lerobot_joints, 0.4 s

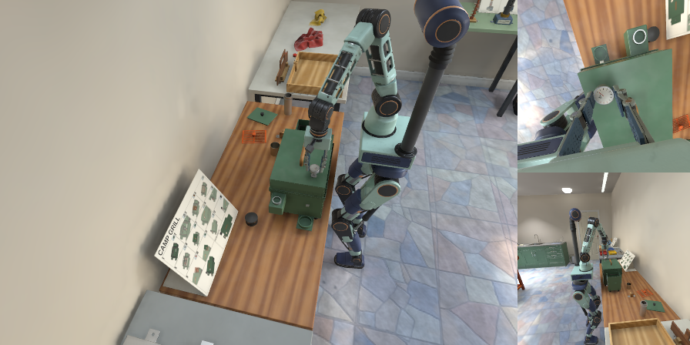R joints -11 17 47 117 -16 53 156, 276 318 305, 0 0 -100, 100 1 0, 42. Torso joints 398. Base. Camera 216 1275 1304, 20 -65 -74, -97 -25 -5
{"j1.pos": -11.3, "j2.pos": 16.7, "j3.pos": 47.1, "j4.pos": 116.6, "j5.pos": -15.6, "j6.pos": 53.0, "j7.pos": 155.9, "grip.pos": 30, "t1.pos": 397.5, "forward.pos": 0.0, "left.pos": 0.0, "turn_left.pos": 0.0}

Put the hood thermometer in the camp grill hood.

{"j1.pos": -12.2, "j2.pos": 17.8, "j3.pos": 46.3, "j4.pos": 117.3, "j5.pos": -16.7, "j6.pos": 51.4, "j7.pos": 157.0, "grip.pos": 23, "t1.pos": 397.6, "forward.pos": 0.0, "left.pos": 0.1, "turn_left.pos": 0.0}
